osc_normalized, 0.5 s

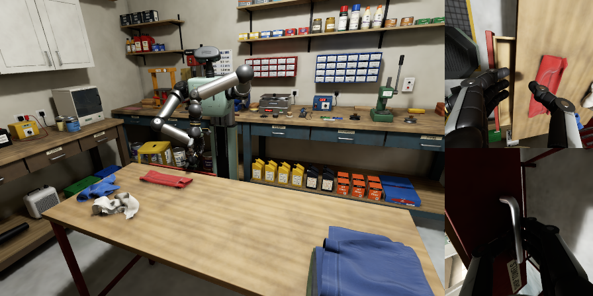R 460 -27 726, 82 1 -58, -58 -1 -82, 0, tips 0 -11 144, 23 3 146, 0 4 145, -23 2 146. L 565 139 965, 20 0 -98, 98 0 20, 34, tips 0 26 145, 23 -25 147, 0 -25 147, -23 -25 147. Base. Camera 1578 805 1463, -83 -41 -37, -42 91 -5

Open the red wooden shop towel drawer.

[-0.203, -0.001, 0.001, 0.000, 0.000, 0.000, 1.00, 0.000, 0.000, 0.000, 0.000, 0.000, 0.000, 0.000, 0.000, 0.000, 0.000, 0.000, 0.000, -0.001, -0.002, 0.000, 0.000, 0.000, 0.000, 0.46, 0.000, 0.000, 0.000, 0.000, 0.000, 0.000, 0.000, 0.000, 0.000, 0.000, 0.000, 0.000, 0.000, 0.000, 0.000]
